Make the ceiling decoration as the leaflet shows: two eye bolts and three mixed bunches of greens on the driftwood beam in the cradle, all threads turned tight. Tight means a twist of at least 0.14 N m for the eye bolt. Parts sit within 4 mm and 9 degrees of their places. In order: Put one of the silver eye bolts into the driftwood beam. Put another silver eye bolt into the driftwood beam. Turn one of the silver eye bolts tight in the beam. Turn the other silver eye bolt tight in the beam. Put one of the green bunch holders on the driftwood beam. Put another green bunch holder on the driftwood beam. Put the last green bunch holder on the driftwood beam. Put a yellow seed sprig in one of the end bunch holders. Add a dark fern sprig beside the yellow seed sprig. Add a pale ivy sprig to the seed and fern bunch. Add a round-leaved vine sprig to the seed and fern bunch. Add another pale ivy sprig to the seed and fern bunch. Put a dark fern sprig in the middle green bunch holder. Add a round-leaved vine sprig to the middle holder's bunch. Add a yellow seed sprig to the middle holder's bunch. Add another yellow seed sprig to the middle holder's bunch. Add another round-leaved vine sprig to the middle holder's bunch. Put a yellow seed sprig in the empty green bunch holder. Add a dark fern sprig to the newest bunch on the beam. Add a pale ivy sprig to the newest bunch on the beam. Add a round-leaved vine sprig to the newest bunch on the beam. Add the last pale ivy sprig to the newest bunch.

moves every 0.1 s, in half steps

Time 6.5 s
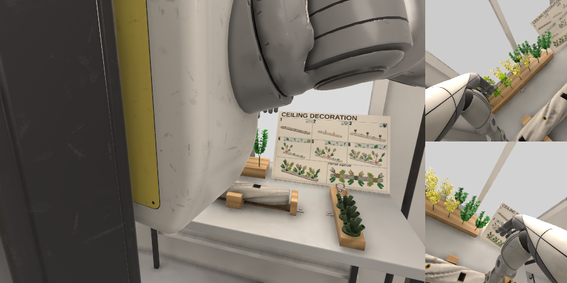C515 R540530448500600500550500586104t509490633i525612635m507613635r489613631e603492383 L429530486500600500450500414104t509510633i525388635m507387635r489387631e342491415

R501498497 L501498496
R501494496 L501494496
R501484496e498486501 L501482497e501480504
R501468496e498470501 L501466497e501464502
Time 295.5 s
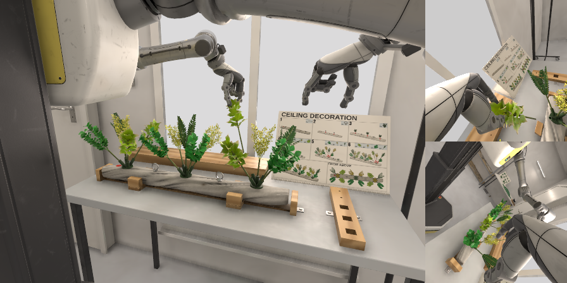C515 R574516410503594534404493527050t511505634i517597635m507547580r489543571e568485311 L522528480503598481418492444012t515471634i517435635m507451568r489454561e412490464

R542446536472538499500 L517548445499500498500t500492498e512506492
R529462528481528500500 L509538465t500492498e508506493
R516476516489516500500 L502522480t500492498e507502495
Lt500492498e508498497
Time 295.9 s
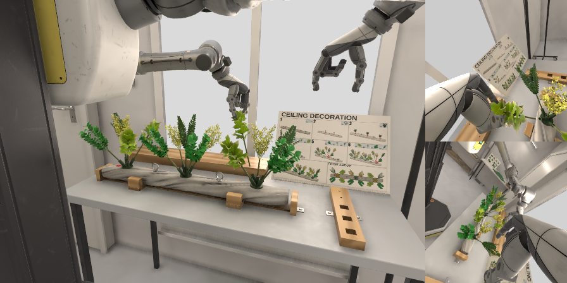C515 R581508416507598517412498547050t511505634i517597635m507547580r489543571e574474318 L526537472504598481418492444012t515471634i517435635m507451568r489454561e413491463

R499496498499502498500 Lt500492498
R497498497 Lt500492498
Lt500492498
L499502496t500492498
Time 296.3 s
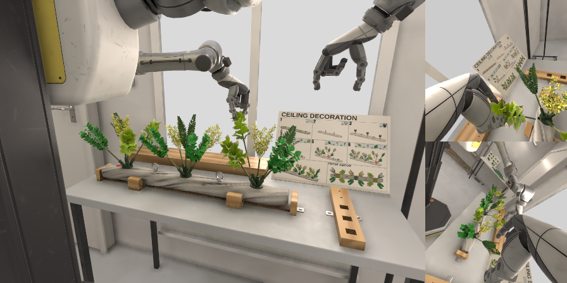C515 R582508416508598517412499548050t511505634i517597635m507547580r489543571e574473318 L526537472504598481418492444012t515471634i517435635m507451568r489454561e413490463

L503508490t500492498e512492498
L505512485t500492498e514490497
L505512485t500492498e512490498
L504514486t500492499e512490498
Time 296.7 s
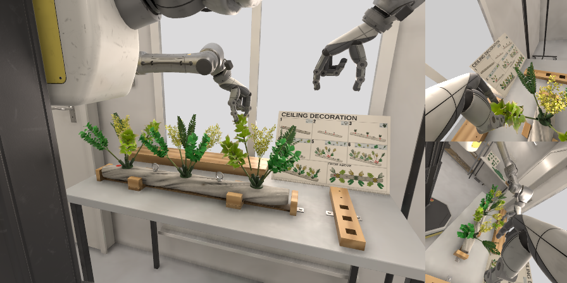C515 R582508416508598517412499547050t511505634i517597635m507547580r489543571e574473318 L527539470504598481418492444011t515470634i517435635m507451568r489454561e414489463

L502516487t500492499e509494497
L500518487t500492498e509494497
L502518487t500492498e511496496
L502518487t500492498e513496495
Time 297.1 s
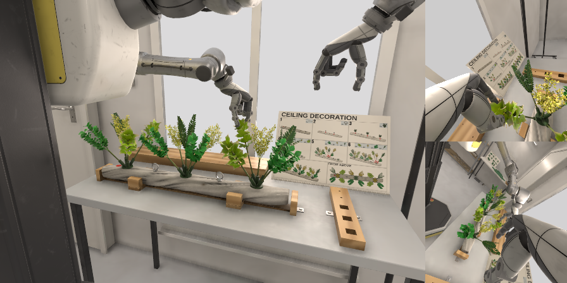C515 R582508416508598517412499547050t511505634i517597635m507547580r489543571e574473318 L528543468503598481418492444011t515470634i517435635m507451568r489454561e415488463

L503518484t500492498e513494495
L502516487t500492498e511498494
Lt500492498e507500495
Lt500492498
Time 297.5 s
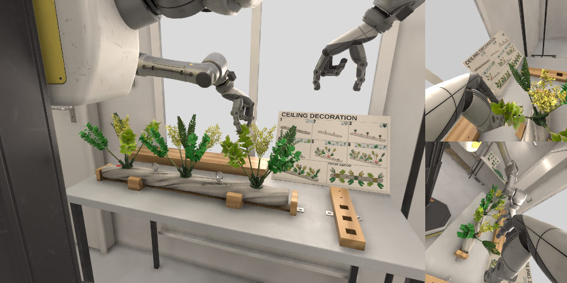C515 R582508416508598517412499547050t511505634i517597635m507547580r489543571e574473318 L529547465504598480418492444011t515470634i517435635m507451568r489454561e416487463

Lt500492498
Lt500492498
L497498497t500492498
Lt500492498
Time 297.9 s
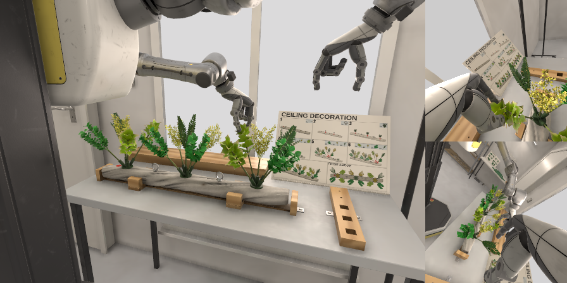C515 R582508416508598517412499547050t511505634i517597635m507547580r489543571e574473318 L529547465504598481418492444011t515470634i517435635m507451568r489454561e416487463

Lt500492498
L497498499t500495499i501505499
L496500501t500499500i500501500e506490500
L494500502t500501500i500499500e505484502
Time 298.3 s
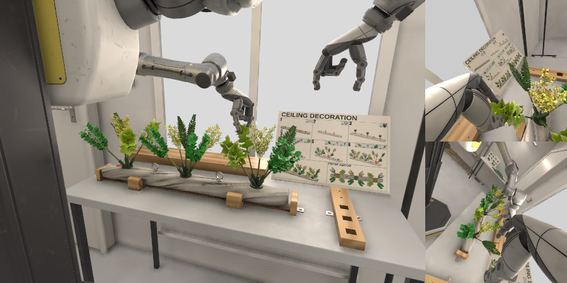C515 R582508416508598517412499547050t511505634i517597635m507547580r489543571e574473318 L529548466504598481418492444012t515471634i517434636m507451568r489454561e416487463

L495500504e505480502
L495502504t500501500i500499500e507482502
L495502504t500501500e507484502
L493502505t499504500i499496500e507484502
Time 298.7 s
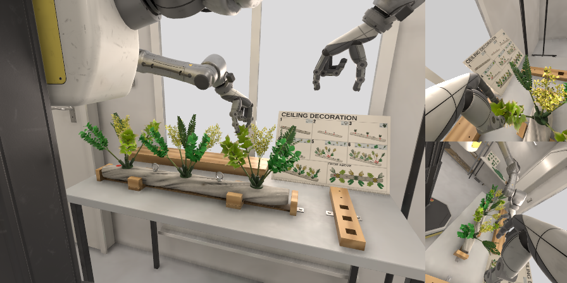C515 R582508416508598517412499547050t511505634i517597635m507547580r489543571e574473318 L528548467504598481418492444015t515473634i517432636m507451568r489454561e416483464

L493502505t499507500i499490500m500499503r500502504e507484502
L492498507t498509500i499487500m500502507r500501506e505484502
L491488510t498511500i500486500m500504507r500501506
L488468515t498511500i500488500m500501507r500501506
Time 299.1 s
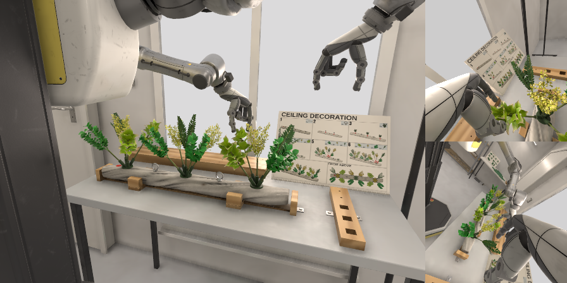C515 R582508416508598517412499547050t511505634i517597635m507547580r489543571e574473318 L527547469504598481418492444032t513484634i516417636m507454575r489455567e415480465

L479448520501500502500t499507500m500500506r500501505
L468432518505498502500
L454426501510492505500t500499500
L444426479513490508500e471444521
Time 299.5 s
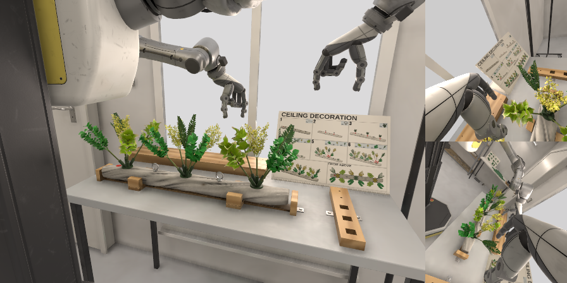C515 R582508416508598517412499547050t511505634i517597635m507547580r489543571e574473318 L521536472503599484419493442040t512488634i516412636m507453580r489456571e410472470

L436428463516488509500e472440518
L432432452517488511500e475438513
R497498497 L430438446517488511500e484440510
L431442443517488511500
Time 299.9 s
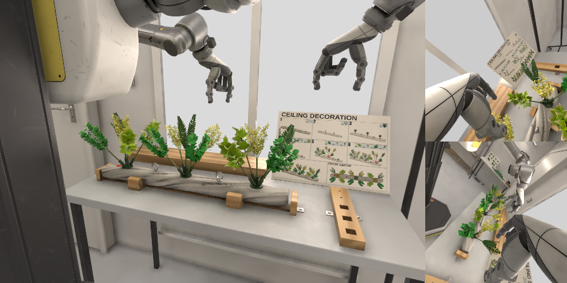C515 R582508416508598517412499547050t511505634i517597635m507547580r489543571e574473318 L506520462497600498426496433038t512487634i516412636m507453580r489456571e403459473

L435450442517488511500
L444456448514490510500
L459472461509492507500
L475484477505496507500
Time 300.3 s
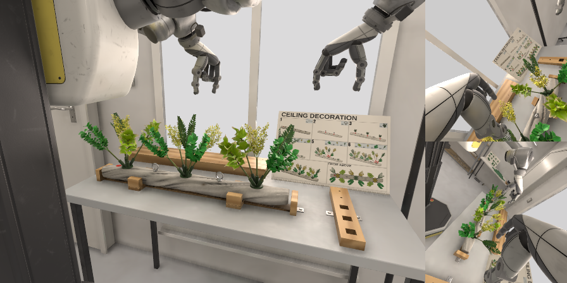C515 R582508416508598517412499547050t511505634i517597635m507547580r489543571e574473318 L496513454492599506431499428038t512487634i516412636m507453580r489456571e402451473

L490492489
L496498495501500502500
L497500497
hold
hold
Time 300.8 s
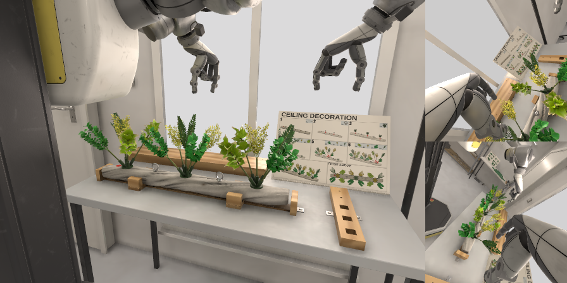C515 R582508416508598517412499547050t511505634i517597635m507547580r489543571e574473318 L495512453490599507431498428038t512487634i516412636m507453580r489456571e403449473

hold
hold
L497500497
hold
hold
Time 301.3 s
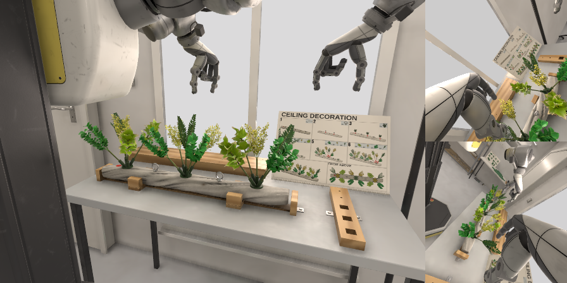C515 R582508416508598517412499547050t511505634i517597635m507547580r489543571e574473318 L495512453490599507431498428038t512487634i516412636m507453580r489456571e403449473

hold
hold
hold
hold
